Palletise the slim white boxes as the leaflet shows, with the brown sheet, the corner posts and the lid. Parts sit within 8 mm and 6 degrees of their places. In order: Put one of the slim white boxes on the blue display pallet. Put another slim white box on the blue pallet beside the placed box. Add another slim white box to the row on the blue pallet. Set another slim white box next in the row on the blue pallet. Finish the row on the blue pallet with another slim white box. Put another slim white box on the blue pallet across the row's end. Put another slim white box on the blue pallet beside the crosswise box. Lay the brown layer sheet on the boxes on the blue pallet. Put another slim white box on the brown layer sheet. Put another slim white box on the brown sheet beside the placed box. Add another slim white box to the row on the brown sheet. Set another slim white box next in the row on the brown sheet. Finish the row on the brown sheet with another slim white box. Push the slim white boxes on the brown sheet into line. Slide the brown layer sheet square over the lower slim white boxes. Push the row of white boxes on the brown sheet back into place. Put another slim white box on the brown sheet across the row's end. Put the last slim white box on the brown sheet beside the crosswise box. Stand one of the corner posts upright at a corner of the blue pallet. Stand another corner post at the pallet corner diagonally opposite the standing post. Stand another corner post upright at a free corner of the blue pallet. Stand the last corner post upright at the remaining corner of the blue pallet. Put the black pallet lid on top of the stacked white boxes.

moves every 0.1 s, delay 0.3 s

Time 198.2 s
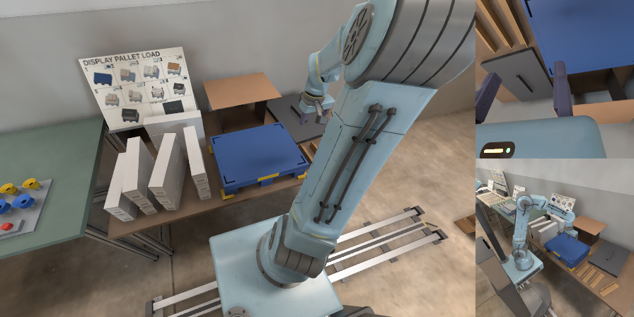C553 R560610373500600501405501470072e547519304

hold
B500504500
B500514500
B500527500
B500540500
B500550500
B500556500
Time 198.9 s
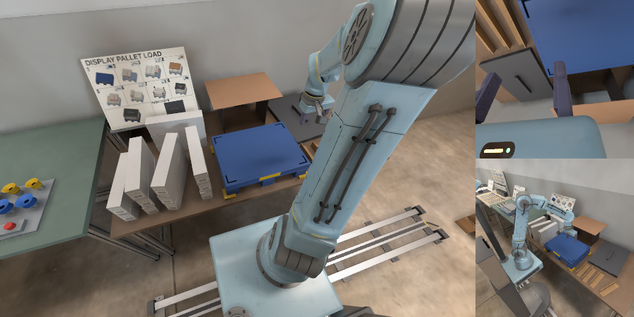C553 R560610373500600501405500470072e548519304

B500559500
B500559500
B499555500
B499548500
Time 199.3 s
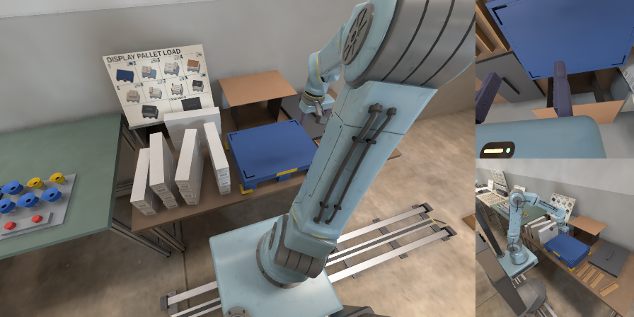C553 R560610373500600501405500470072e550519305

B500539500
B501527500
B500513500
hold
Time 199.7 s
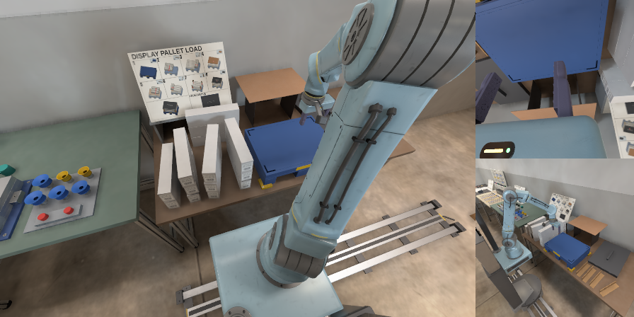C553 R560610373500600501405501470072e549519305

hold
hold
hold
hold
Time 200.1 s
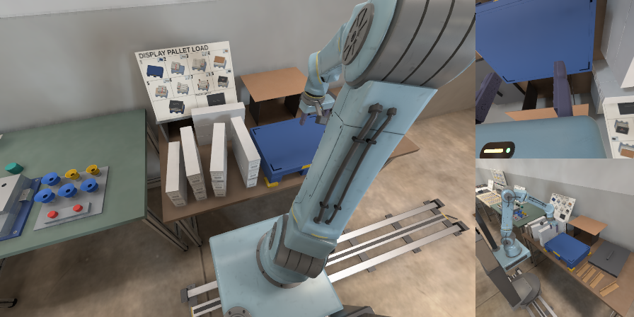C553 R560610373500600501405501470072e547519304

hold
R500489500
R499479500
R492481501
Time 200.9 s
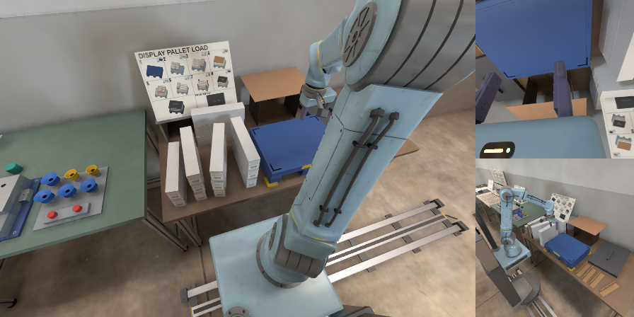C553 R558603374500600501405501470072e546518301

R446523507
R445523507
R446523506
R446523506
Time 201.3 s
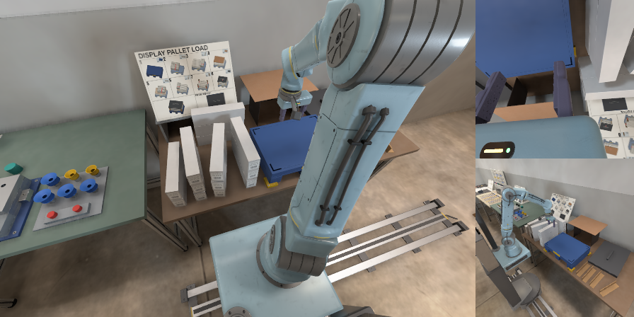C553 R542608375500600501405501470065e542519304

R447523506
R452521506
R461519505
R475516503
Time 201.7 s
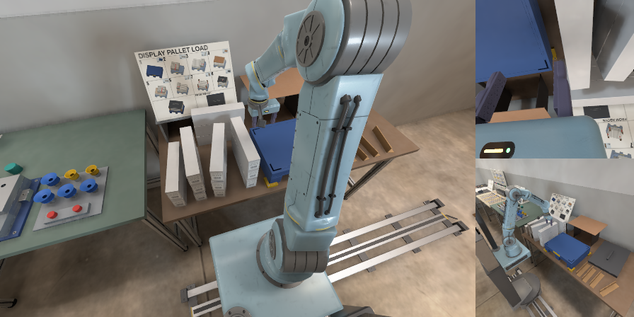C553 R515619378500600501405500470065e535522313

R487513501
hold
R499502500
hold
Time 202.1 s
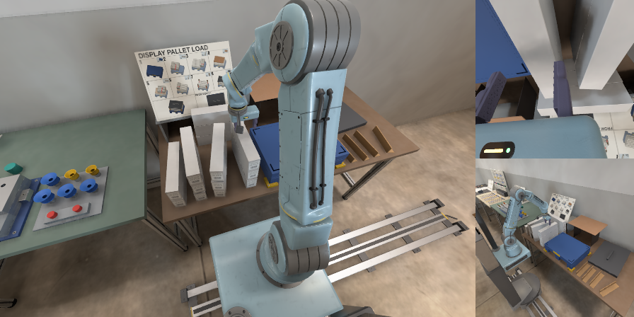C553 R500627380500600501405500470065e528526321

hold
R501515500
R502529499
R502533500
R502527500500500500492
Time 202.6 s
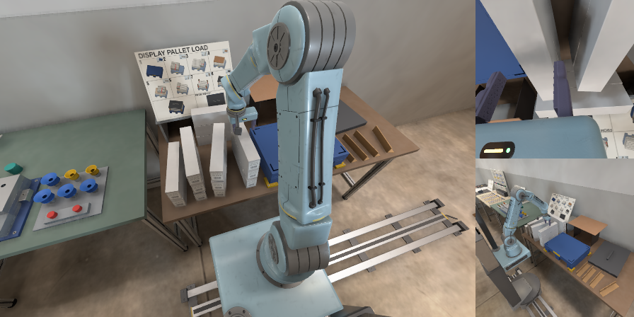C553 R500628380500600501405500470065e527527322

R503517500
R503507502501500500476
R504501501
R503500501500500500500
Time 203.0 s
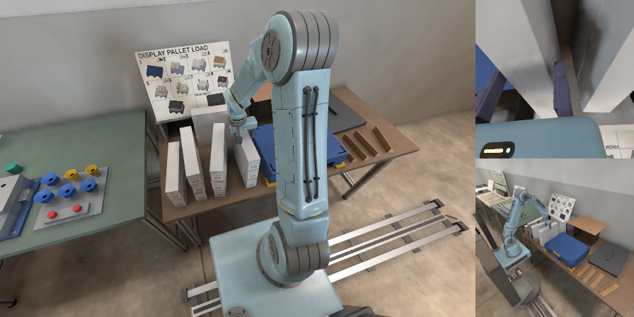C553 R500641380500600501405500470065e525532329

hold
R501500500
R500500500500500500490
hold
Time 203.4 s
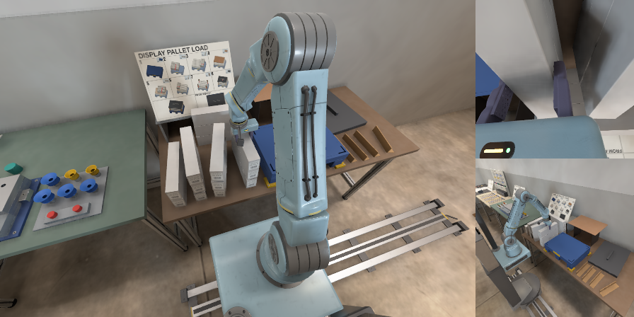C553 R502643381500600501405500470049e526532330

R500498500
R500490500
R502481501500501500500
R508481507500507500500
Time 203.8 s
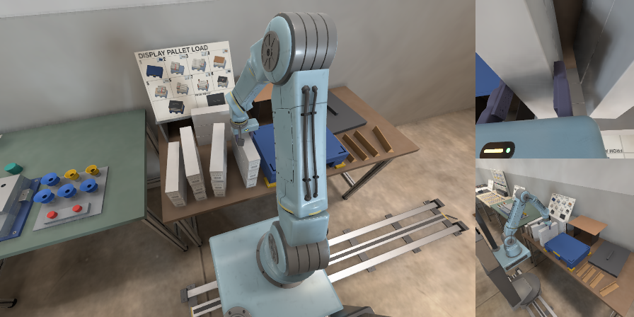C553 R502643381499600501405500470048e526532330

R516486515500514500500
R526494525500522500500
R534500532500529500500
R537504535500532500500
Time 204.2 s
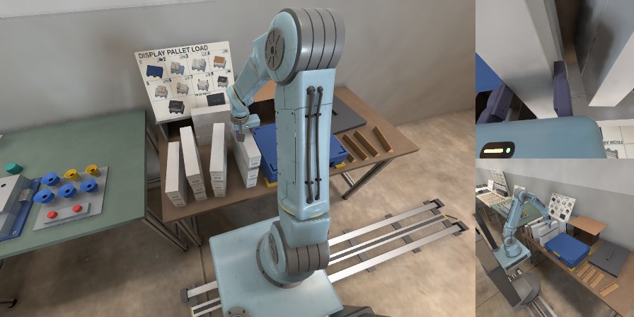C553 R503636382500600501403500474048e527530327

R539505537500534500500
R540505537500534500500e512517523
R540505537500534500500
R540505536500534500500
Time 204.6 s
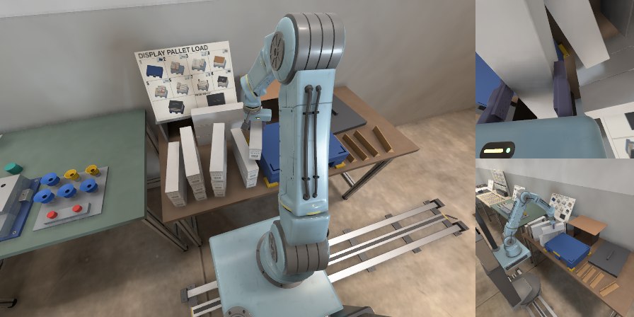C553 R516636394499600501401499514048e530533333

R539505536501534500500
R539505537501533500500
R537505535500532500500
R533508531500528500500
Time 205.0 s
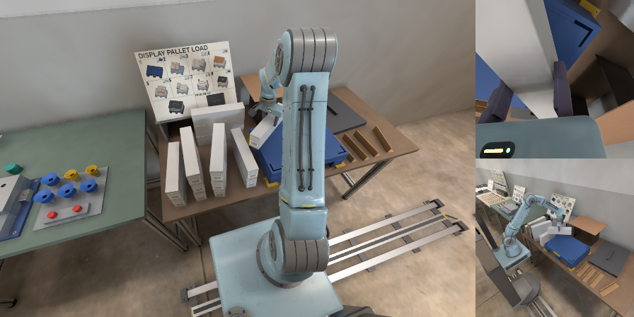C553 R534638411499600501421499562048e535542343

R527510525501523500500
R516512515501514500500
R506513506
R502509501500501500500
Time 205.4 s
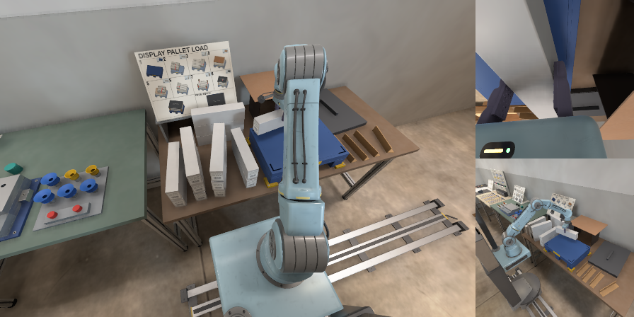C553 R549641426499600501459499591048e538553354

hold
hold
R500500500
hold
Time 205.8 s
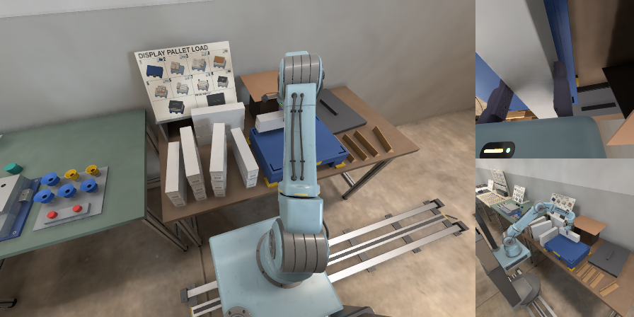C553 R554645430499600502471498596048e540559357

hold
R499509502500500499500
R498518504
R498519504
R499514501
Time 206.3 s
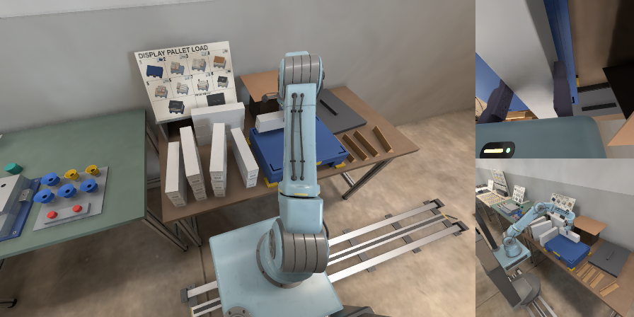C553 R554646430499600502471498596048e540559358

R500507499
R500502500
hold
hold
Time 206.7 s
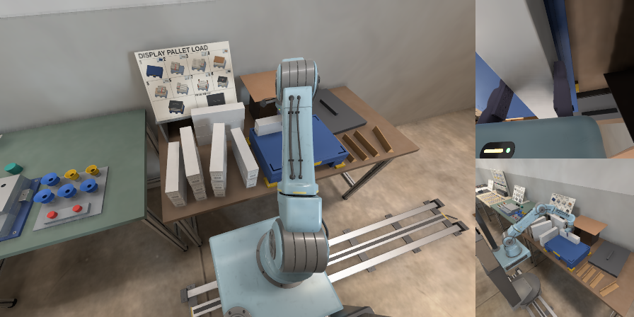C553 R553653431500600502471498596048e539563360

R500500501500500500511
R500500502
hold
hold
hold
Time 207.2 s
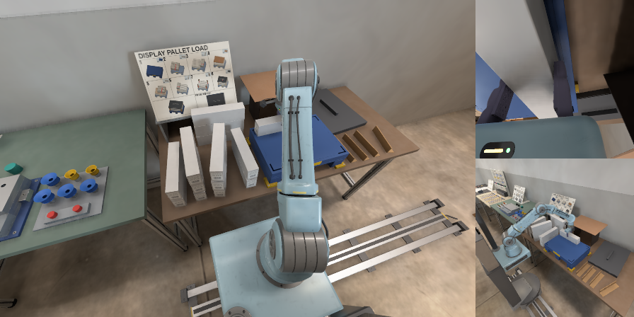C553 R553653432500600502471498596050e539564361

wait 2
R499489500
R497477499
R488473495
R477476491500501500500
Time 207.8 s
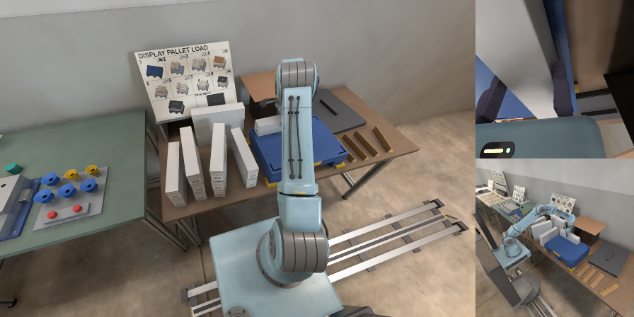C553 R553653432500600502471498596059e539564361

R461479487
R449482484500501500505
R442485487500502500500
R442486492
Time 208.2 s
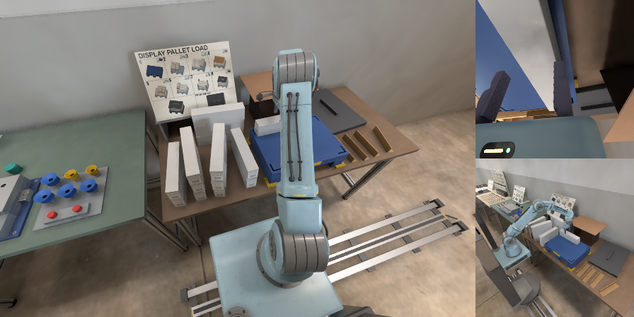C553 R546642429500600502471498596059e536557356

R441487499499502500500
R441487504
R442488510500501500500
R441487514500501500500
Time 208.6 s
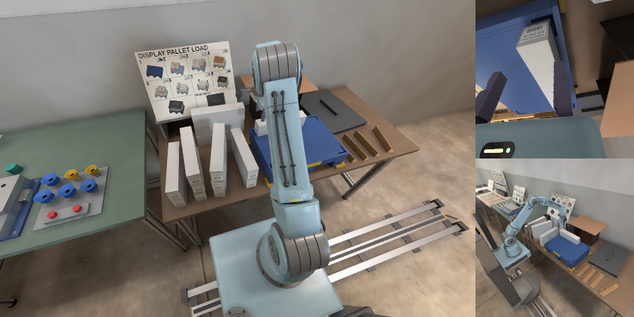C553 R521635424500600502474498596064e523550350

R443489518500502501500
R446490520
R453492519500501500500
R461495517
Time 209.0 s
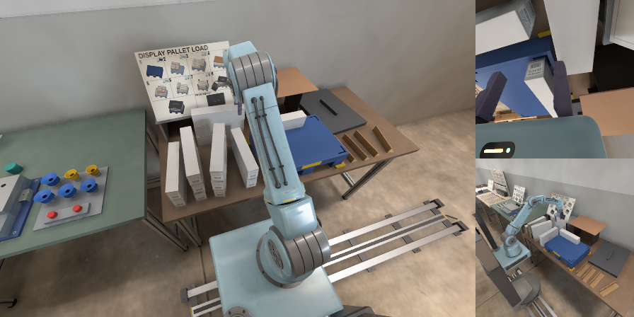C553 R496629428500600501476499597064e510555350

R474500512
R486505507
R494505503
hold
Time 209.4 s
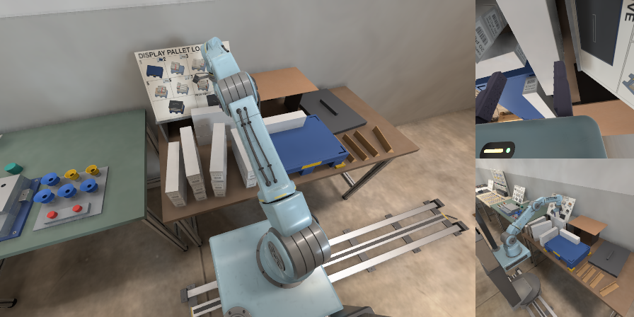C553 R476626435500600501478499597064e501571356

hold
hold
hold
hold
R501500501
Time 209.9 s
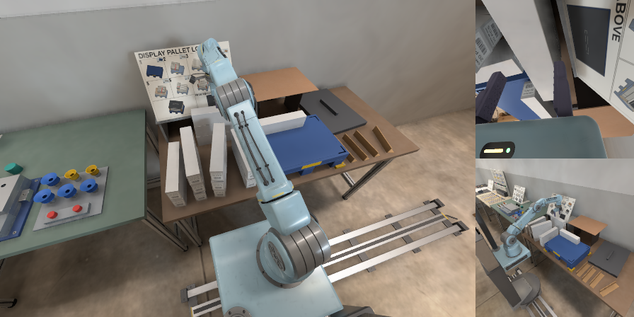C553 R474628437500600501478499597064e499576359

hold
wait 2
R501515500
R501529500500501500500
R501533500
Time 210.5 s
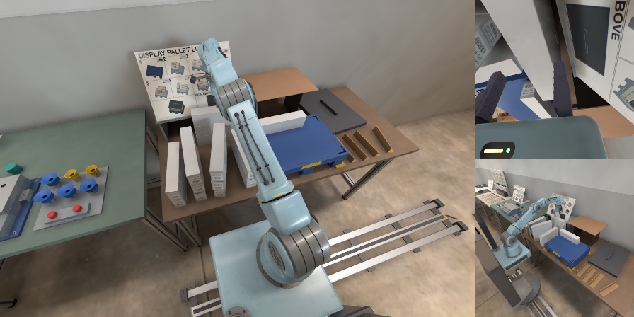C553 R474628437500600501477499597064e499577359

R501527499500500500492
R501517497
R500508496500500500479
R500501496
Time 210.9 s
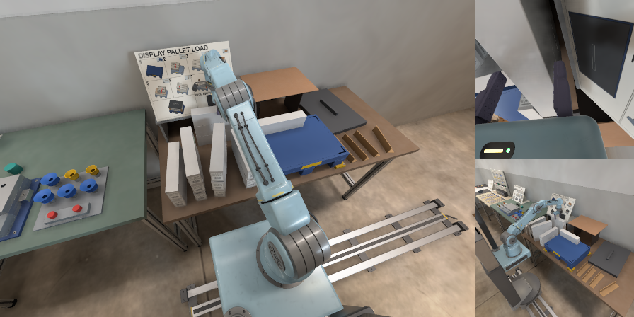C553 R475639437500600501478499598064e499578359

R501499497
hold
hold
hold
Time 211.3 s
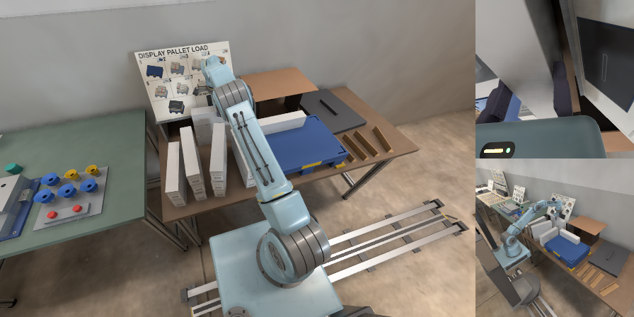C553 R475642435500600501478499598049e498577358

R500487500
R501473500
R502458499
R504451499
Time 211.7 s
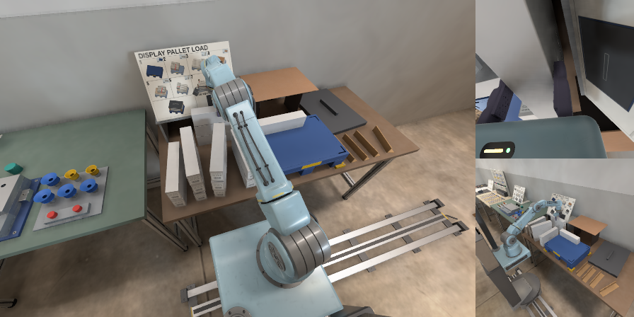C553 R475642435500600501478499598049e498576358

R513455497
R524467494500499500500
R539483491
R550494488500499500490
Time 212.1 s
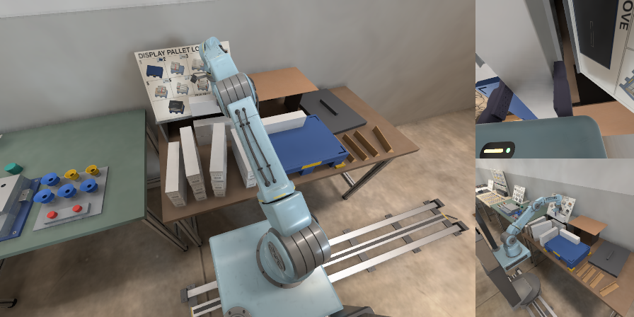C553 R476623435500600501478499598049e500572356

R557500486500498500500e530465485
R560502485
R559502485500499500500
R559502485500499500500
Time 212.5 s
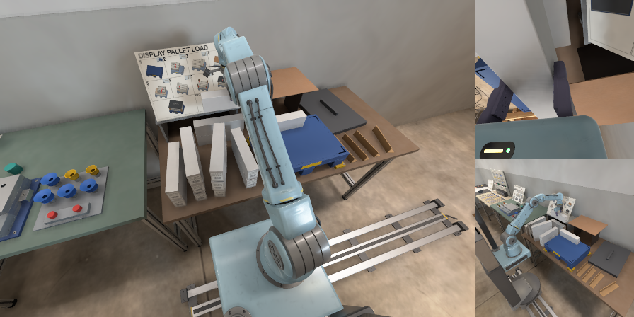C553 R495617431499600502476498597048e507558351

R559501485500498499500
R560502485
R559502485500499500500
R558503486500498500500
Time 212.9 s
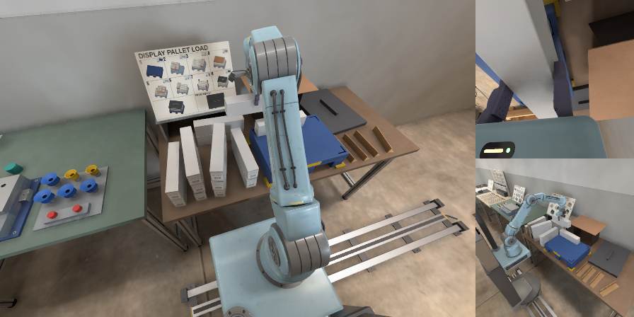C553 R521618424499600502474498597048e521546346

R552507487
R544513489
R532524492500499500500
R520534495
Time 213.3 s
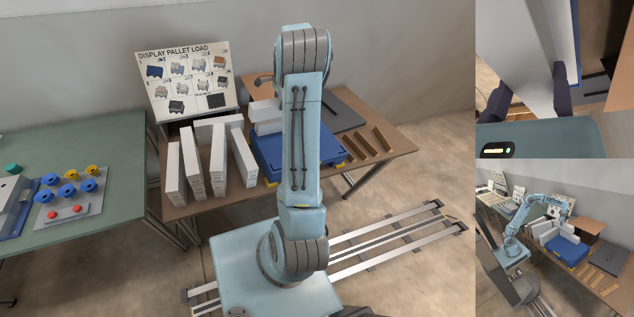C553 R546620418500600503471497596048e532541342

R509540498
R503540499
R501535499
R501525500
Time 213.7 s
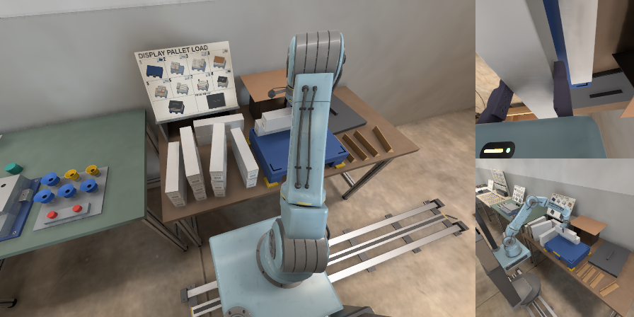C553 R558632416500600503470497595048e540543344

R500513500
hold
hold
hold
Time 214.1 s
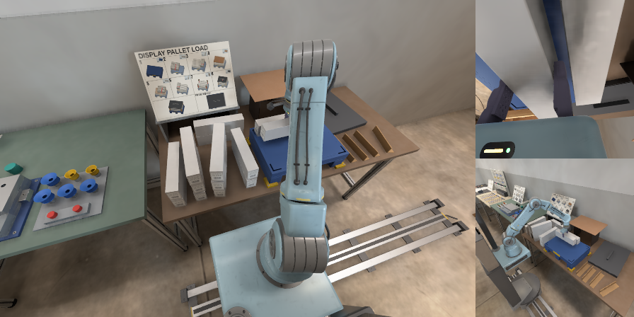C553 R559646416500600503470497595048e541548349

hold
R499508501499500500500
R498515502
R499516501
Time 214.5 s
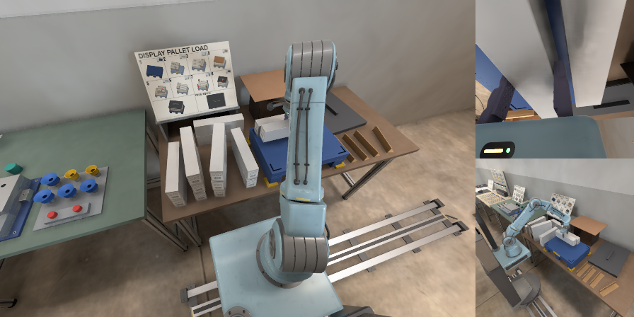C553 R559646416500600503470497595048e541549350

R500510500
R500505500
hold
hold
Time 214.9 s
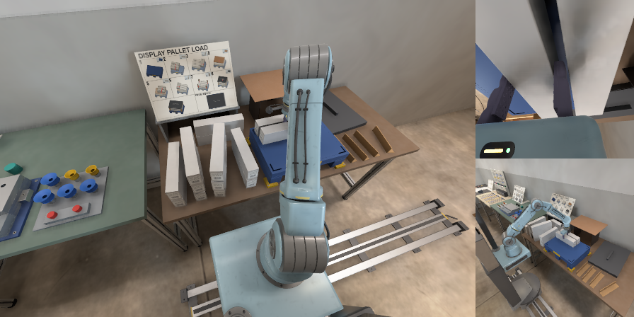C553 R558651416500600502470498595048e541552352

R500500499
hold
R500500500500500500511
R500500501
R500500502
